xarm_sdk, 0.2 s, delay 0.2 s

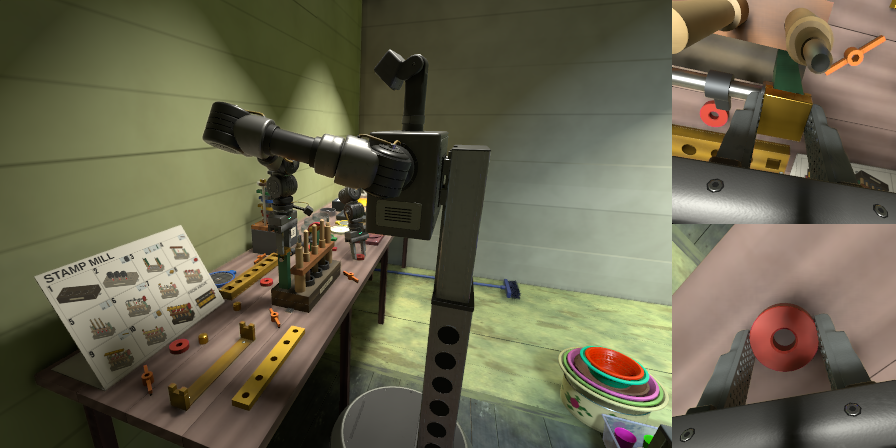R 298 -344 16, -18 10 -98, 49 87 0, 47. L 417 124 202, 1 0 -100, -1 100 0, 33. Base. Camera -98 996 591, 34 -89 -29, -93 -36 1
right.set_servo_cartesian([297.6, -344.4, 16.0, 179.8, -11.9, 150.9])
right.set_gripper_position(366)
left.set_servo_cartesian([416.6, 124.3, 202.1, 179.8, 0.5, -179.3])
left.set_gripper_position(257)
base.move(0.0, 0.0, 0.0)

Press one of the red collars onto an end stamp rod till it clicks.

right.set_servo_cartesian([299.7, -344.1, 15.5, 179.9, -12.0, 150.9])
right.set_gripper_position(280)
left.set_servo_cartesian([417.8, 125.0, 202.0, 180.0, 0.1, -179.3])
left.set_gripper_position(357)
